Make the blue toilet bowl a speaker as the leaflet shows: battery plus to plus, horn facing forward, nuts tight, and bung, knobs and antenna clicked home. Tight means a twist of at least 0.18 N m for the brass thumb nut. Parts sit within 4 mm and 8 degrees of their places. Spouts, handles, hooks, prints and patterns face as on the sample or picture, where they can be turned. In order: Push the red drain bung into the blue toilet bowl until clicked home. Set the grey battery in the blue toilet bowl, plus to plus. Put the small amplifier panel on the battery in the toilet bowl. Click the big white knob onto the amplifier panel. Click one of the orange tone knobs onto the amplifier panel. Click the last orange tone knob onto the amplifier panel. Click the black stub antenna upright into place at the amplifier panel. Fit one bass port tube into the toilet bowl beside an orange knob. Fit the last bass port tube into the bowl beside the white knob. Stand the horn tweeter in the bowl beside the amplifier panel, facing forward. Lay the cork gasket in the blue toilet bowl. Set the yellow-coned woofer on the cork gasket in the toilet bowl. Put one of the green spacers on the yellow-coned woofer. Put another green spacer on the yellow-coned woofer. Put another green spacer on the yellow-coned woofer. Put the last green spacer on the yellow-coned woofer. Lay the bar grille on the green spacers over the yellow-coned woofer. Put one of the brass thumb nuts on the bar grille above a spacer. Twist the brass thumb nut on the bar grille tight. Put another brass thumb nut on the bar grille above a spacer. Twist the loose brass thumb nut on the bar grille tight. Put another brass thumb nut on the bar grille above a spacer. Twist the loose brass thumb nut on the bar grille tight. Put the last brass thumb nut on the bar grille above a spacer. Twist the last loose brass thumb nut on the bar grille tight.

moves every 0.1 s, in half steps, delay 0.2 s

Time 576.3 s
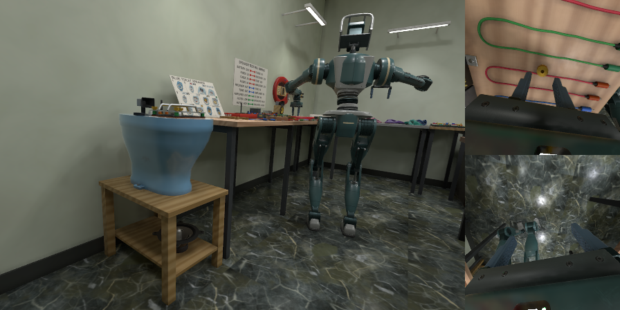C510 R791458735501600500596499473110e830435679 L651504836500600500578500437036e619444769

L500528500
L500514500
hold
L500500500
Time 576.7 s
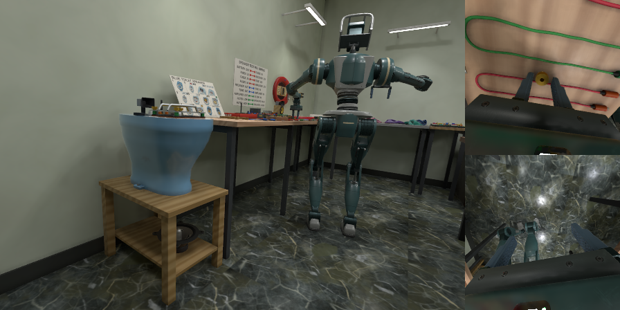C510 R791458735501600500596499473110e830435679 L652510836500600500578500437036e621446769

L500500500500500500473
hold
hold
hold
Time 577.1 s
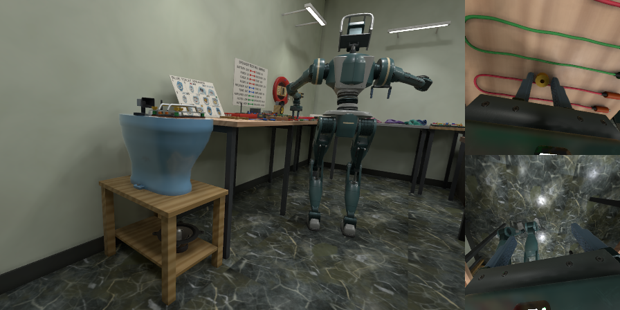C510 R791458735501600500596499473110e830435679 L652511836500600500578500437027e621446769

hold
hold
L500482500
L500462500500502500500
L496436500502506500500
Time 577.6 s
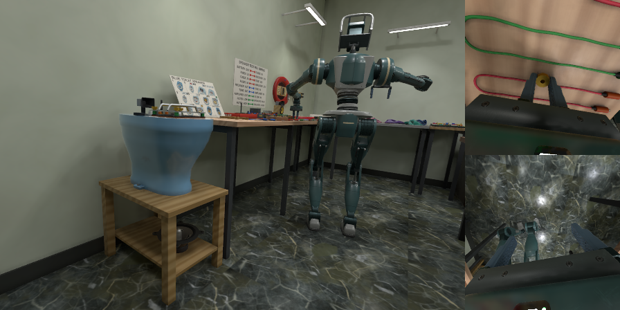C510 R791458735501600500596499473110e830435679 L652509836500600500578500437025e621446769

L488420495500508500500
L471412488500510500500
L455416479500512500500e447462486
L440436472498512500500
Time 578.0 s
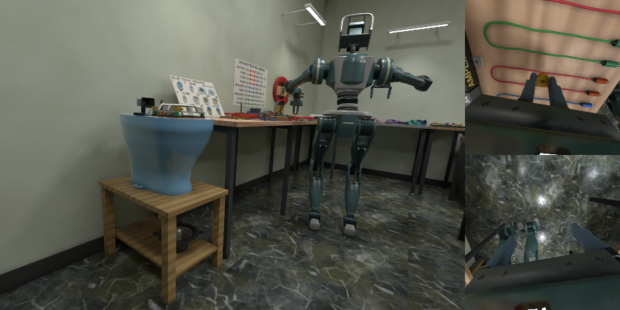C510 R791458735501600500596499473110e830435679 L649493835500600501574501433025e614440768

L432458467498510500500
L440480472500506500500
L457492481500504500500
L479498491
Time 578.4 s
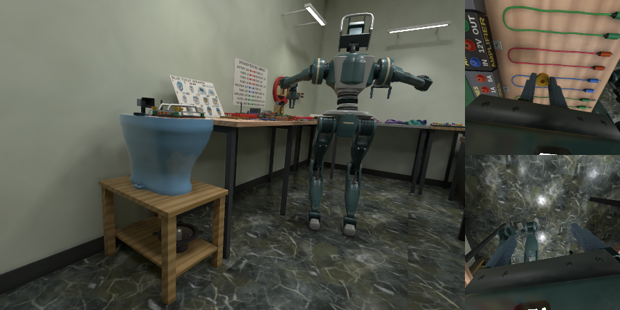C510 R791458735501600500596499473110e830435679 L636483829500600501569501428025e602435762

hold
hold
hold
hold
L500500500500502500500 B500500501
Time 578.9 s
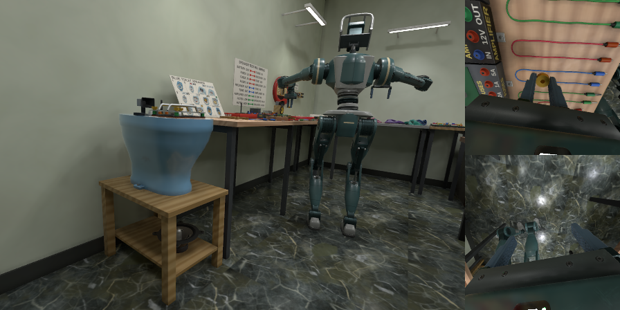C510 R791458735501600500596499473110e830435679 L633483827500600500568500427025e600435761

B496503508
B490507520
B482512536
B475517549
B469520560
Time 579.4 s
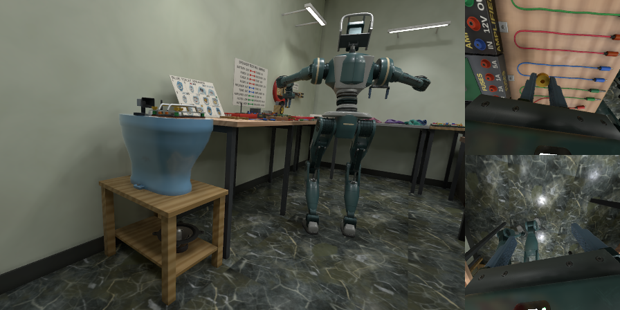C510 R784459738500600500598500479110e826435684 L621483821499600500572500430025e591435752

B465522567
B463523572
B463523572
B464522569
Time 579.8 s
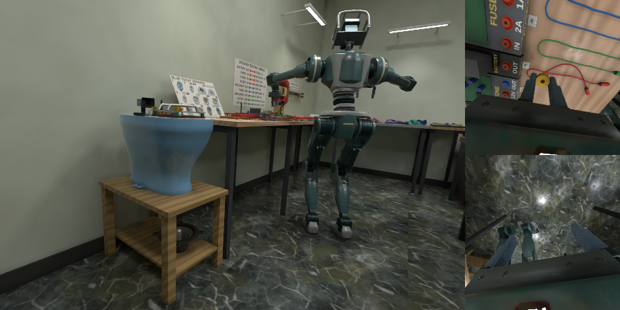C510 R757458741501600500600499499110e809435697 L580483791500600500584500446025e565435718

B467521564
B472518556
B478514544
B485510531
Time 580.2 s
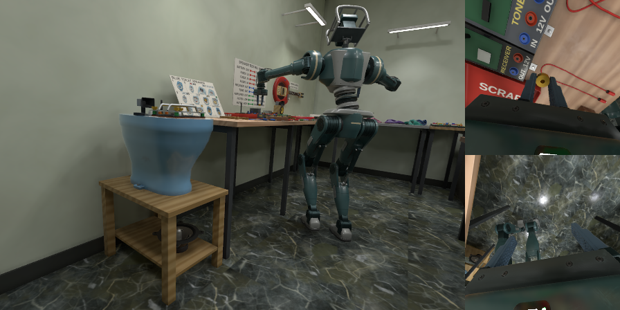C510 R728458739501600500598499520110e789435706 L545483750500600500594500465025e546435680

B492505516
B497503507
B498506510
B495512522
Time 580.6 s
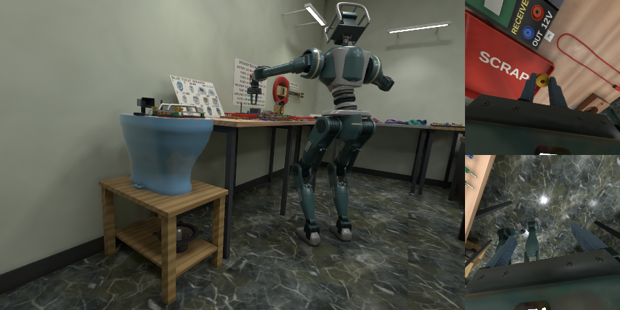C510 R722458738501600500597499524110e783435709 L539483741500600500595500469025e542435667

B490519534
B487525544
B485529552
B483531558
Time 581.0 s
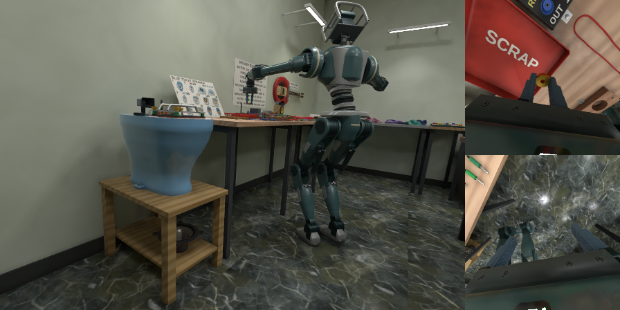C510 R703458737500600500594500535110e770435713 L520483719500600500598500480025e534435650

B481533561
B481534563
B482534562
B483532559
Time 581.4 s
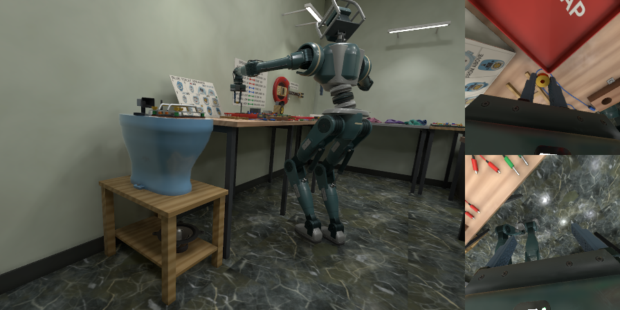C510 R676458731501600500587499549110e743435719 L499483684500600500600500496025e522435614

B484529554
B486525547
B489521538
B492515528
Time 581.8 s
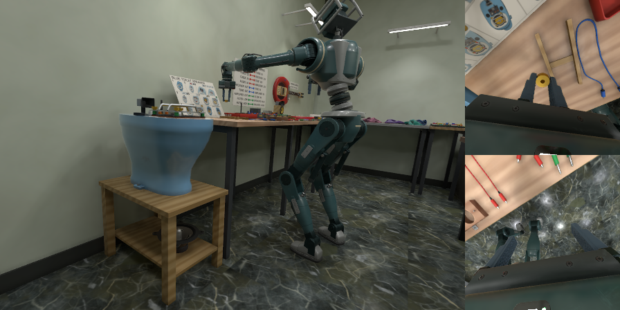C510 R650458721501600500578499563110e718435720 L482483645500600500599500512025e517435580

B496509517
hold
hold
hold
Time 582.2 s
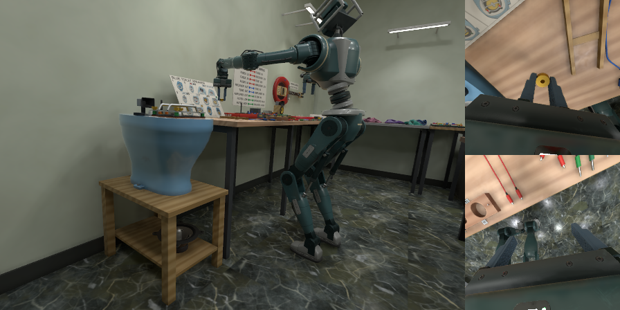C510 R641458716501600501574499567110e709435719 L478483631500600500598500518025e517435567

hold
hold
hold
hold
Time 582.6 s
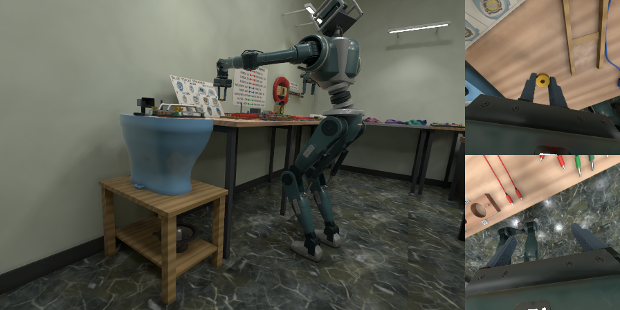C510 R641458716500600500574499567110e709435719 L478483632500600500598500518025e517435568

L499488492500498500500
L495476478500494500500
L491474449500486500500
L485480423500480500500
L480488404500478500500
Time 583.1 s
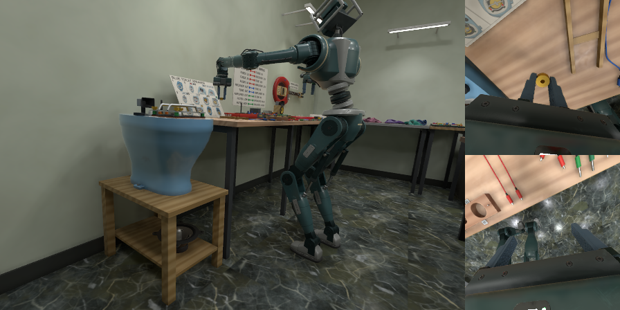C510 R641458716500600500574499567110e709435719 L478480628500600500598500521025e517433563

L481492399500478500500
L481496395500478500500
L481498397500478498500
L481500397500478498500
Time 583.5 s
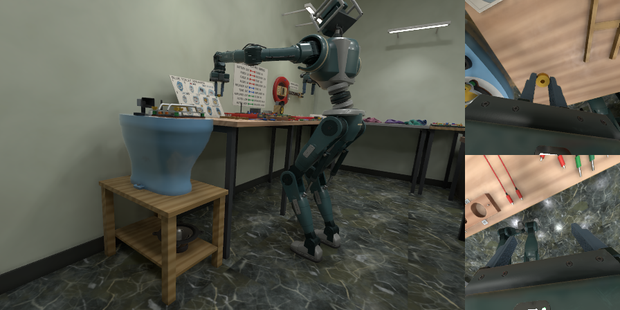C510 R641458716500600500574499567110e709435719 L473477605499600500592501539025e521430547

L479500396500478500500
L479500394498478500500
L481500395498478500500
L481500397500478500500
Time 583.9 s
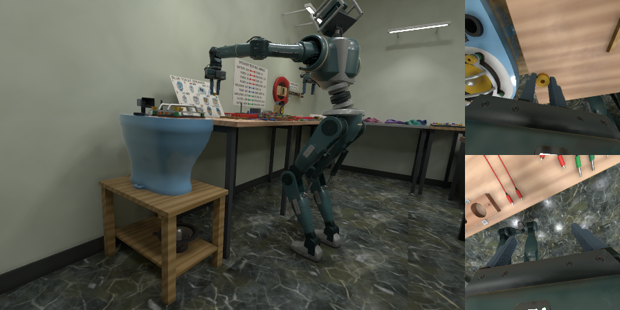C510 R641458716500600500574499567110e709435719 L469477585500600500586500552025e526426534

L481500397500478502500
L481502397500476500500
L481506397500476500500
L479510398500476500500
